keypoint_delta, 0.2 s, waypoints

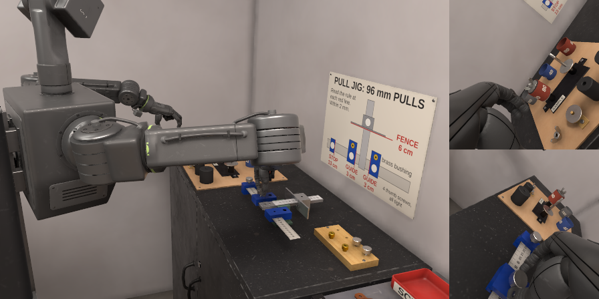R 116 477 1028, 1 100 0, -31 0 95, 12, tips 13 23 105, 12 58 106, 6 37 59, -8 34 53, -18 34 47. L -196 400 1389, 19 94 28, -94 26 -23, 53, tips 12 -6 104, 20 -72 105, 5 -72 106, -8 -34 56, -18 -33 50. Base. Camera 561, 1 33 95, 100 -2 0

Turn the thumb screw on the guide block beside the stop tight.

R499500500502499496500500505t492501500i508500500m500500499r500500500l500500499 L500500500t500500500i500500500m500500500l500500500 B500500500
